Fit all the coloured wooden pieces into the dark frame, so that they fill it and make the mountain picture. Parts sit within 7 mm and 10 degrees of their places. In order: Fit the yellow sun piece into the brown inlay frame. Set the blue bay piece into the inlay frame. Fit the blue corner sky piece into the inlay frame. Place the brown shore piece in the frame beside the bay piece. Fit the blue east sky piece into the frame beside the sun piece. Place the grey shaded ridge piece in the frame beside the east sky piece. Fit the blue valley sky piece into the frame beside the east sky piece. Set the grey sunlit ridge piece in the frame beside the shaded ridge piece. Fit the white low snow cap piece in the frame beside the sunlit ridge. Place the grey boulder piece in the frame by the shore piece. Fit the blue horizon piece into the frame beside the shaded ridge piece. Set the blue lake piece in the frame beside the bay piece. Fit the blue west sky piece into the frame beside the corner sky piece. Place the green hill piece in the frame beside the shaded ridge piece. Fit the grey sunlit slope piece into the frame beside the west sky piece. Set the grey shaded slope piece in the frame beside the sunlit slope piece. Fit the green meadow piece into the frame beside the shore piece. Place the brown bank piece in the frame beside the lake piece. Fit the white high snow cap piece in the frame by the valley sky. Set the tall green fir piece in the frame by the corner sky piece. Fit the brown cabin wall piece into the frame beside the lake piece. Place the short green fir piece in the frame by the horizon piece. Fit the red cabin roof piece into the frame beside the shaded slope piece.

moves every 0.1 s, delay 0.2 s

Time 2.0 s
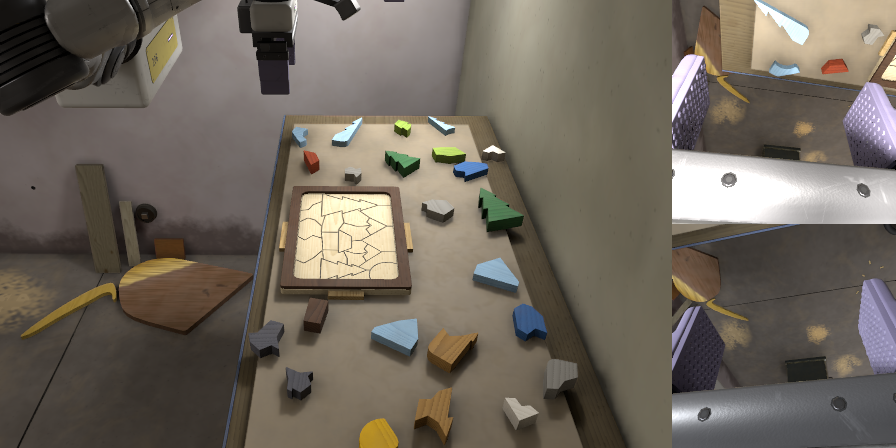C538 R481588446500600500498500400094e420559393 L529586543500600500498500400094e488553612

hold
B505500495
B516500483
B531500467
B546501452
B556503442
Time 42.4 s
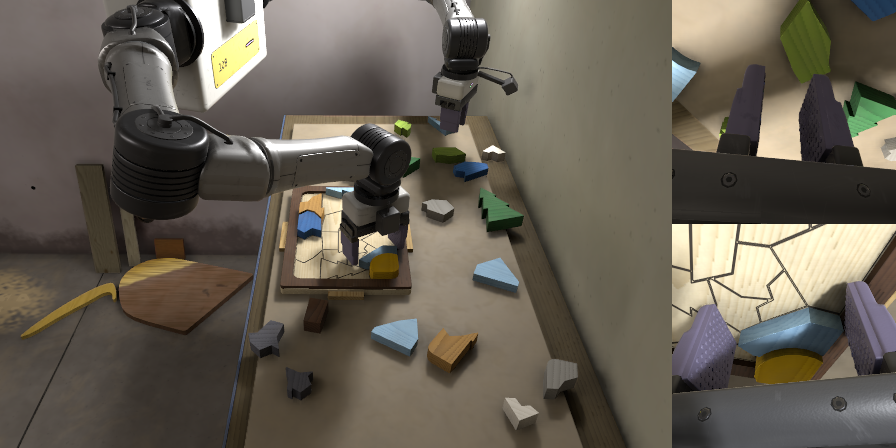C538 R517658432500600500589500545076e451589390 L562646518500600500448500415027e552590598

R500482499500500500476
R499481496
R496484490500499500500
R491488478500498500500
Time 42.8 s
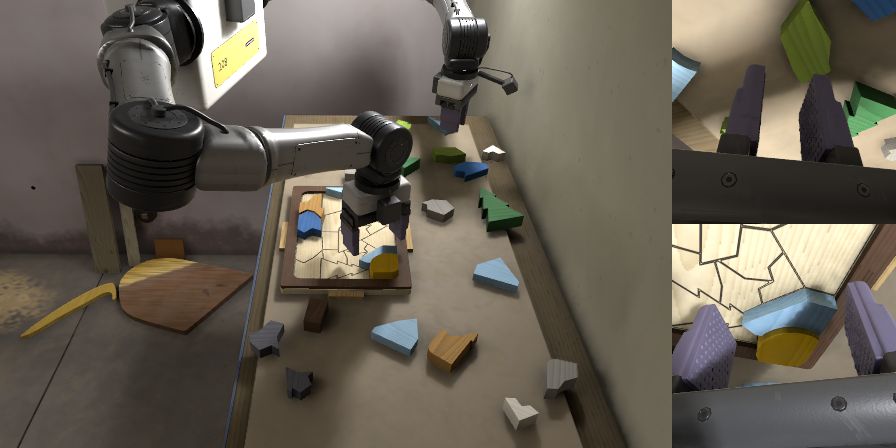C538 R517652432500600500589500545076e450586389 L562646518500600500448500415027e552590598

R486492465500498500500
R482496454500497500500
R480499448500497500500
R479502445500497501500
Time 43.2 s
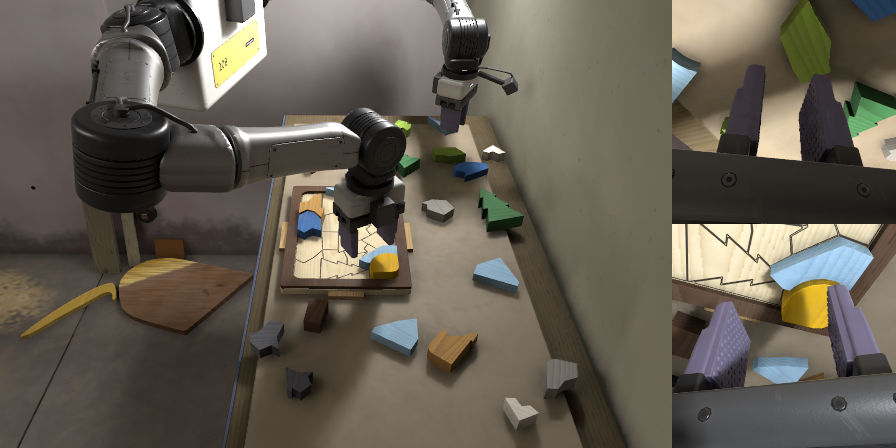C538 R512647421500600500588500547052e442585387 L562646518500600500448500415027e552590598

R479503445500496500500
R479504445500496500500
R479504446499496500500e473500500 Le501500500
R479505446499496500500
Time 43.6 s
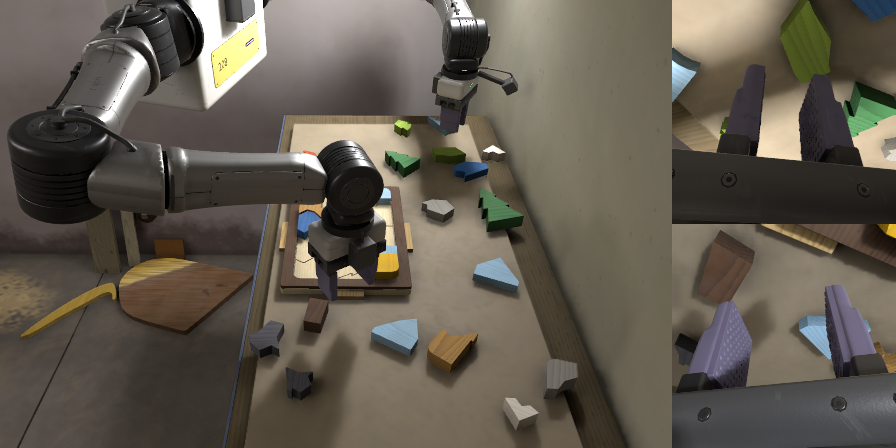C538 R502648395500600501585500552052e423588385 L562646518500600500448500415027e552590598

R480505446500496500500
R481505451500497500500
R484504458499498500500
R489503472499498500500
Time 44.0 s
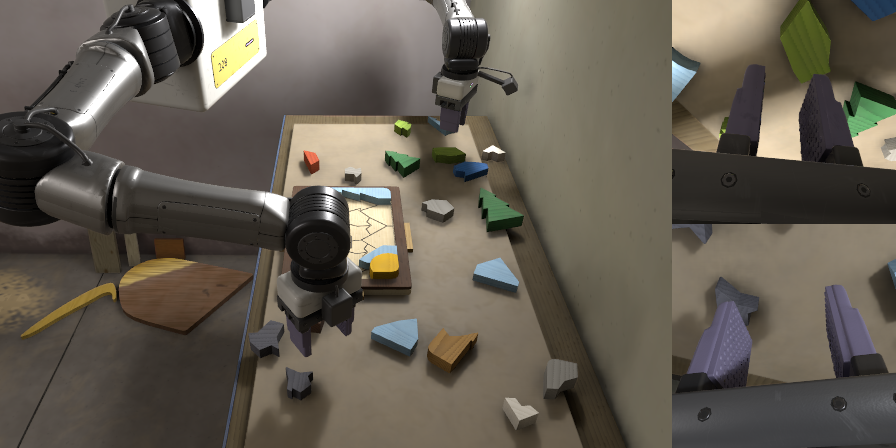C538 R495650376500600501582500557052e416588385 L562646518500600500448500415027e552590598

R494501484
R498500493
hold
hold
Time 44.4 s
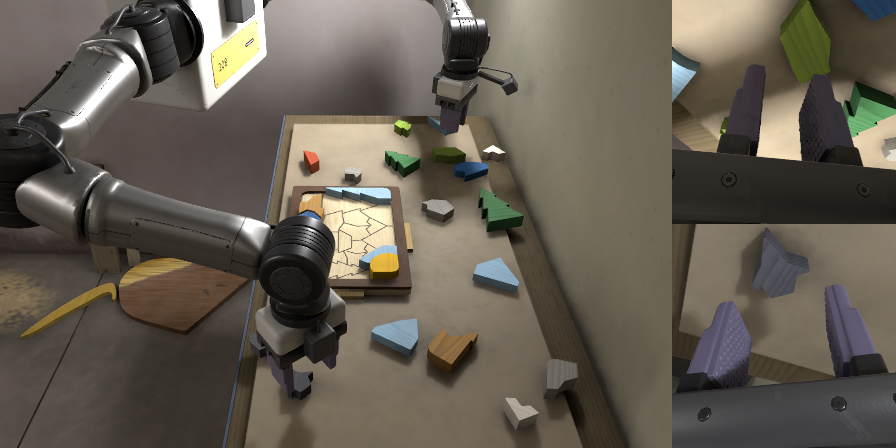C538 R490651365500600500581500558052e413589386 L562646518500600500448500415027e552590598

hold
R497506506500499500500
R493512511
R491515513500499500500
R492514512500499500500
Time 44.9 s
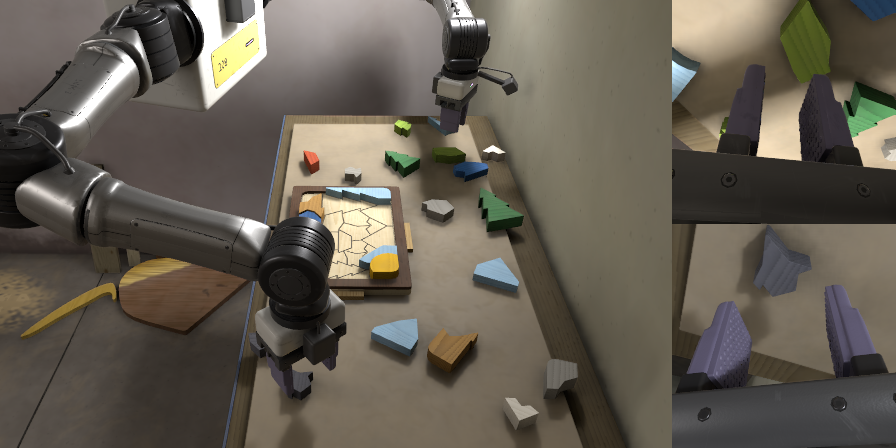C538 R490652366500600500581500559052e413589386 L562646518500600500448500415027e552590598

R495513507
R497512502
R499509500
R501505500
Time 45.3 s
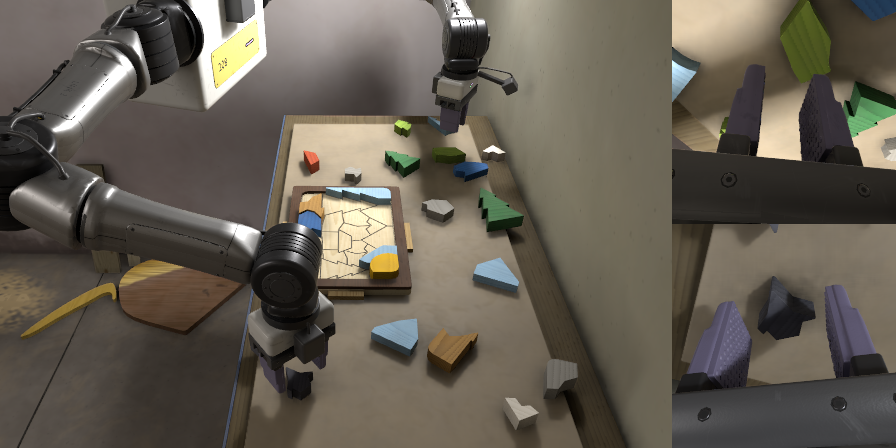C538 R487658370500600500580500560052e410590386 L562646518500600500448500415027e552590598

R501502500
hold
R500500500500500500483
hold
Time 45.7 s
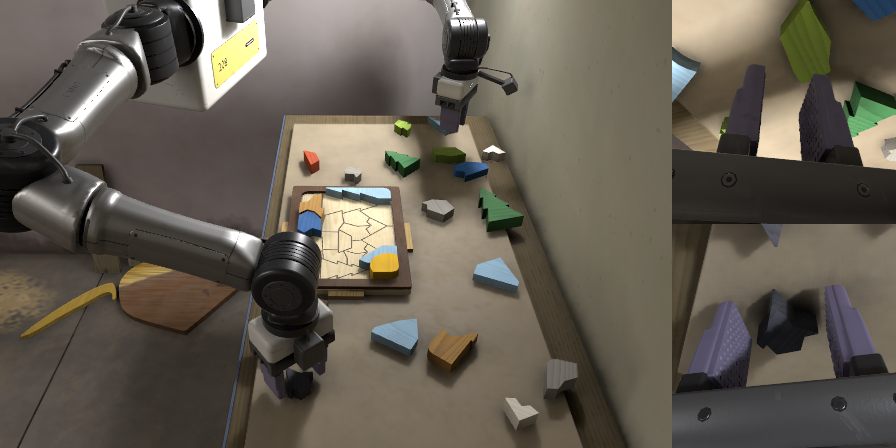C538 R487660370500600500580500560052e410590386 L562646518500600500448500415027e552590598

hold
hold
hold
hold
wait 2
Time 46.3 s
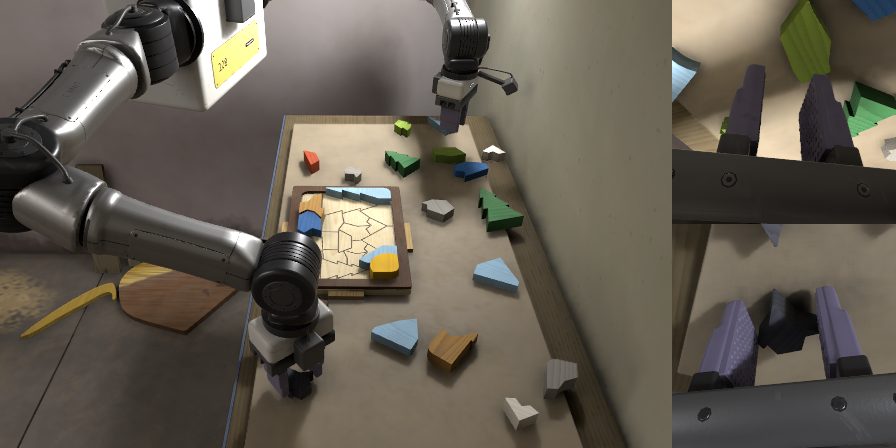C538 R487660370500600500580500560041e410591386 L562646518500600500448500415027e552590598

R500496500
R499491500
R499484500
R500478501
R502475505
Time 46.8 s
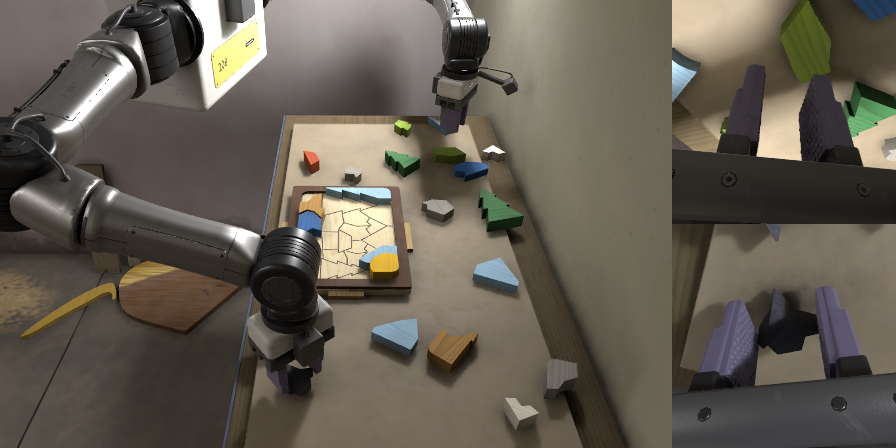C538 R487658370500600500580500560041e410590386 L562646518500600500448500415027e552590598

R504477511
R508482525
R513487539500499500500
R517492551
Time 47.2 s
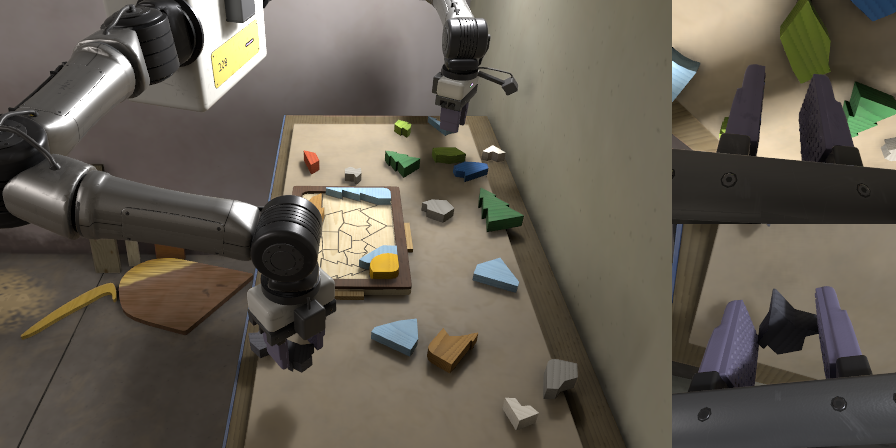C538 R488647375500600500580500560041e408589386 L562646518500600500448500415027e552590598

R519496558501499500500e521494498 Le501500500
R519498561501498501500e528492499
R519499561
R520501560500499500500
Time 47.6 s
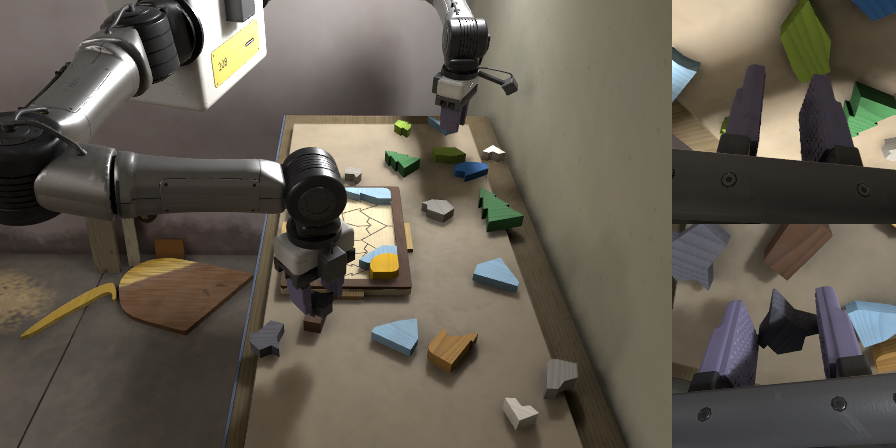C538 R495645395500600500579500561041e413588386 L562646518500600500448500415027e552590598

R519502560
R518504554501499499500
R515506546e538496505
R510508532500499500500
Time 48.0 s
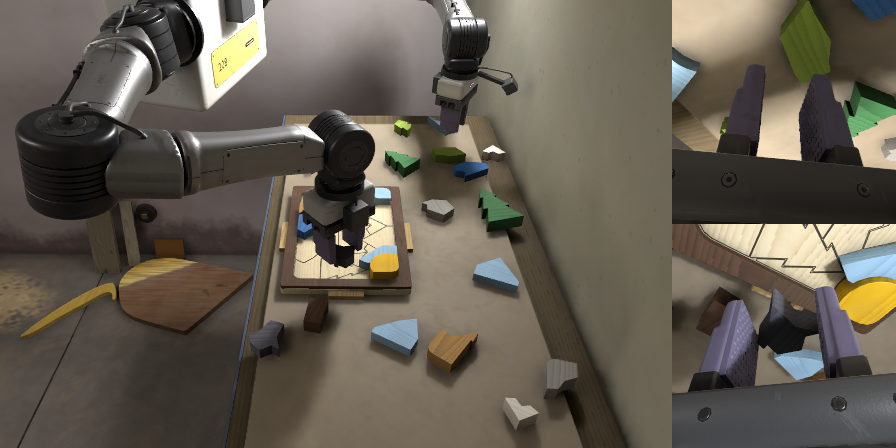C538 R503646420500600499578501562041e428586385 L562646518500600500448500415027e552590598

R506510518
R502512507
R500512502
R500509500
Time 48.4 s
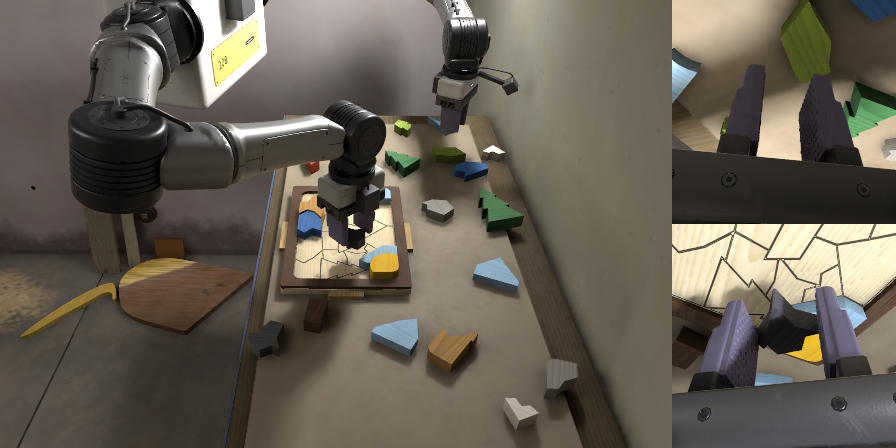C538 R507649432500600499578500563041e441585387 L562646518500600500448500415027e552590598

R500505500
hold
hold
hold
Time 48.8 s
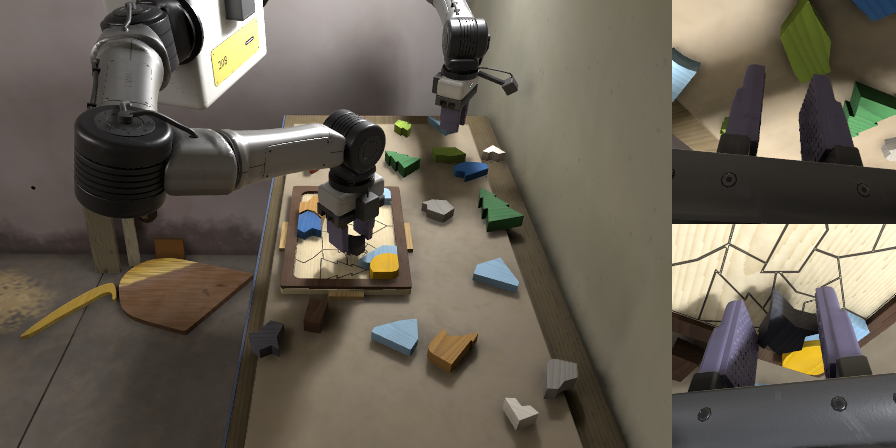C538 R507652432500600499578500563041e442587387 L562646518500600500448500415027e552590598

R500501499501500500500
R500502499
R499505500
R500508500
R500510500
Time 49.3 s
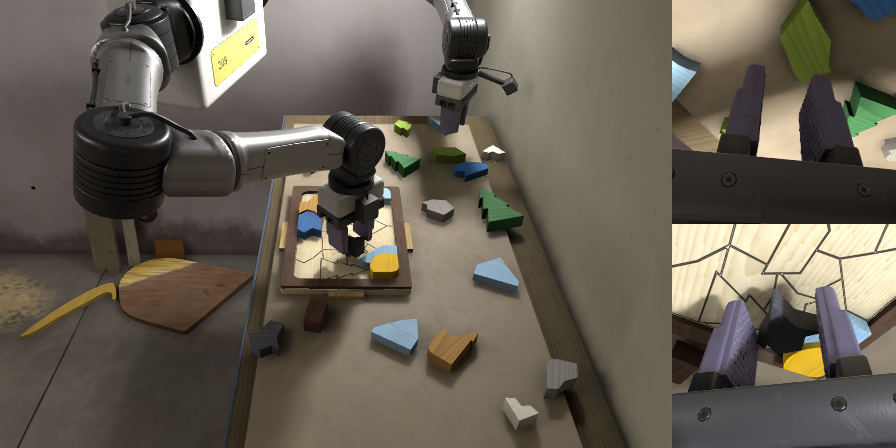C538 R507653432500600500578500563041e441587387 L562646518500600500448500415027e552590598

R500509500
R501507500
R503504500500500500510
R503501500500500500505
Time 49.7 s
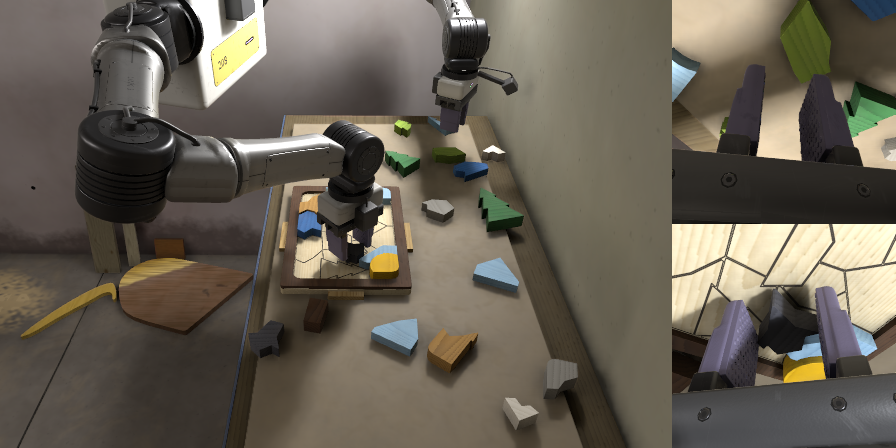C538 R507657432500600500578500563041e442589387 L562646518500600500448500415027e552590598

hold
hold
hold
hold
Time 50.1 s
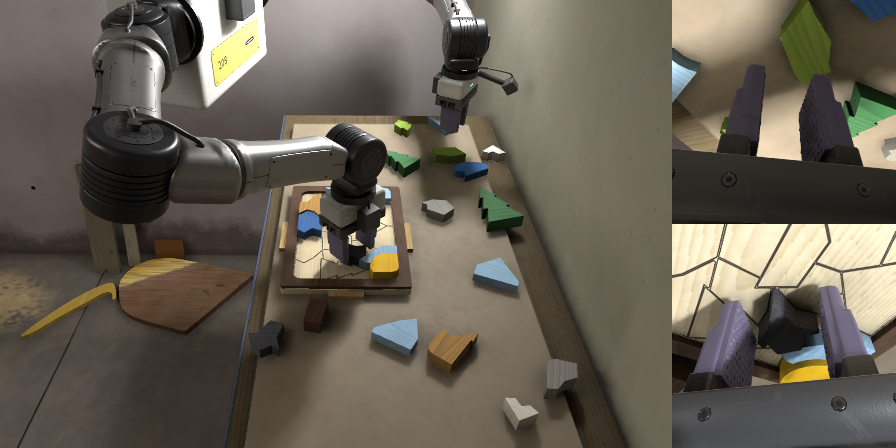C538 R508658432500600500578500563050e443589388 L562646518500600500448500415027e552590598

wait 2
R500497500
R500493500
R500487500
R500483500500500500519
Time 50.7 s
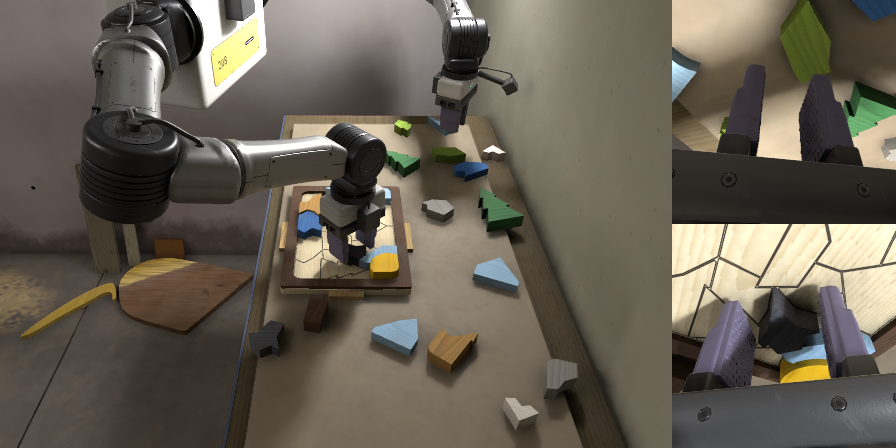C538 R508657432500600500578500563046e443589387 L562646518500600500448500415027e552590598

R504482499500499500500
R511484498500497500500
R524489496500495500500
R536493495500492500500e528493508
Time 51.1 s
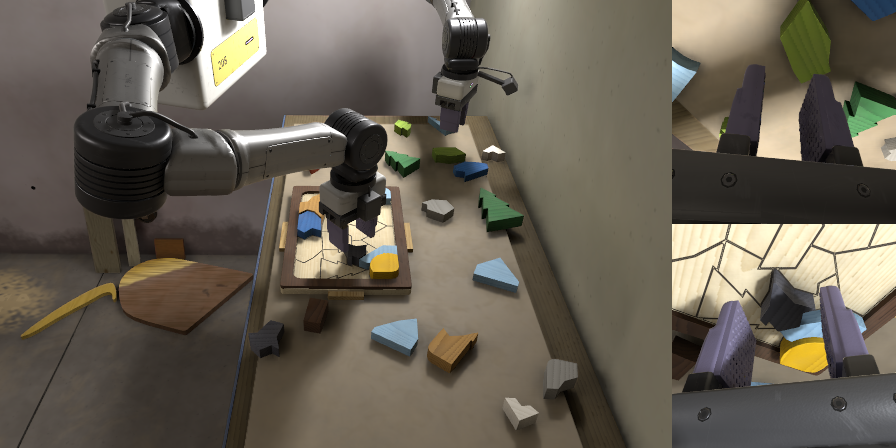C538 R508651432500600500577500563046e442587387 L562646518500600500448500415027e552590598

R547498493500489500500e536495511
R554501492500488500500e542499515
R556504491500488500500e544502518
R556505492500487499500e542502520
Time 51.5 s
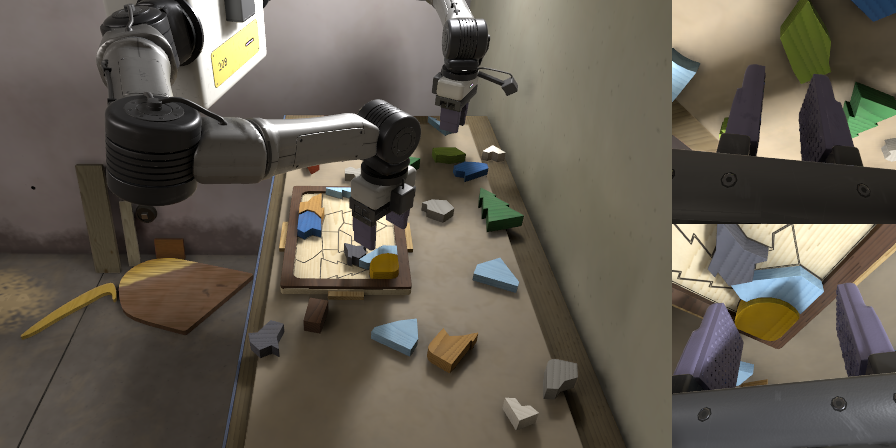C538 R522648430500600500570500572065e452585390 L562646518500600500448500415027e552590598

R556505491500487499500
R555505491499488499500
R551505492499489500500
R543505494500490500500
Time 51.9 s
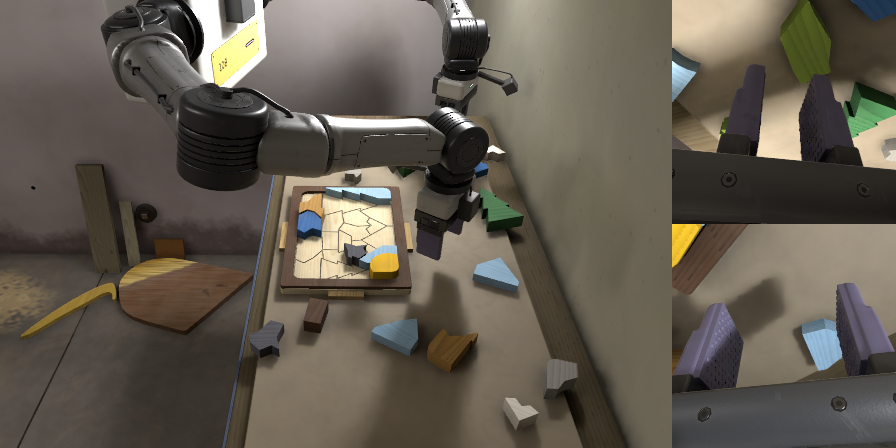C538 R545649426500600501556499583065e470586398 L562646518500600500448500415027e552591598

R530504495500493499500
R516503497500496499500
R507501498
hold
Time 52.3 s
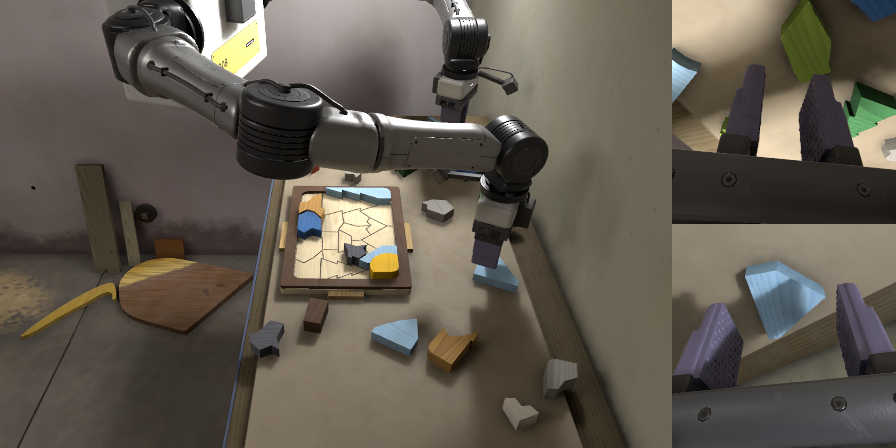C538 R563651423500600501544499590065e484589408 L562646518500600500448500415027e552590598

hold
hold
R498507500
R497513501
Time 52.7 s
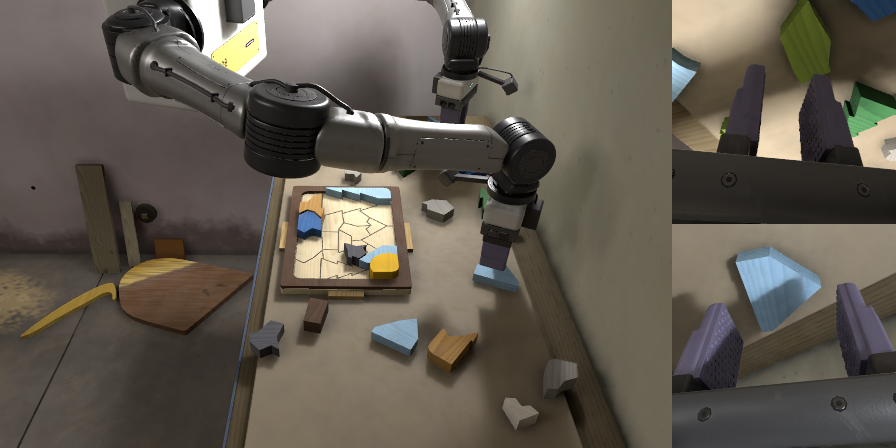C538 R565651423500600501542499591065e486589410 L562646518500600500448500415027e552590598

R497516502
R497515502499501500500
R498514501
R500512500
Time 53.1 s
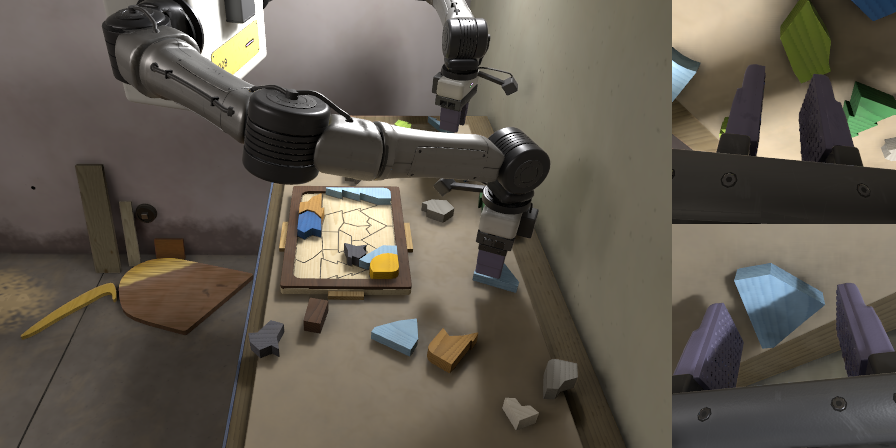C538 R564657423500600500543500590065e485592410 L562646518500600500448500415027e552591598

R500509500
R500506500
hold
hold
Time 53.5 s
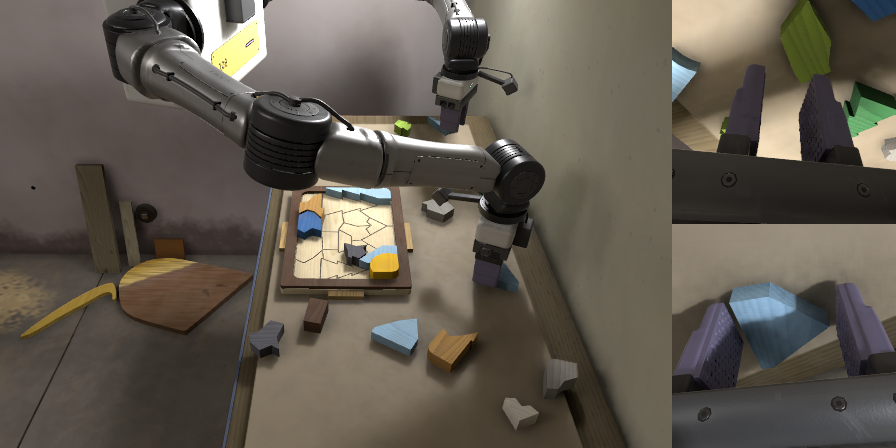C538 R563661424500600500543500590065e486594410 L562646518500600500448500415027e552590598

R500500500500500500484
hold
hold
hold
hold
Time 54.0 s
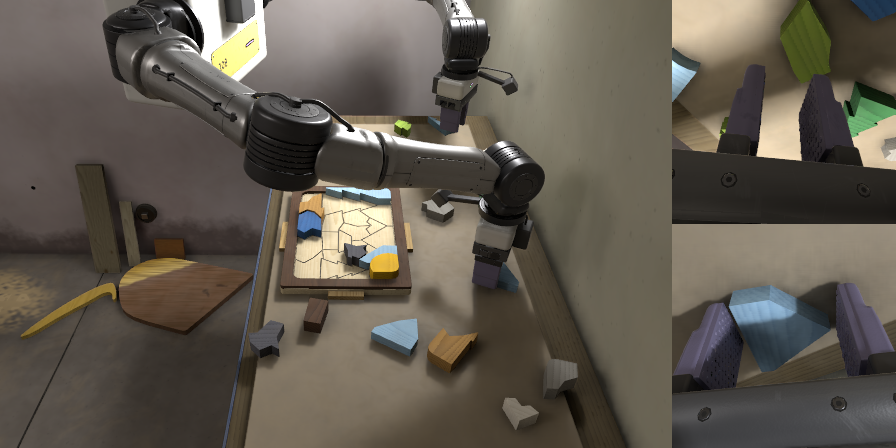C538 R563661423500600500543500590063e486594410 L562646518500600500448500415027e552590598

hold
hold
R500500500500500500494
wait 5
R500496500
R500491500
R500484500
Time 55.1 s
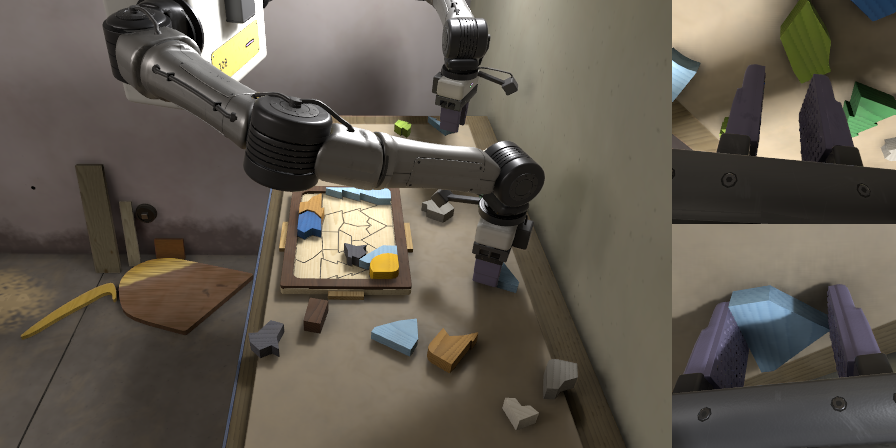C538 R563661423500600500543500590055e486594410 L562646518500600500448500415027e552590598

R500479500500499500500
R498476501501496500500
R494477502500491500500
R484482505500481500500
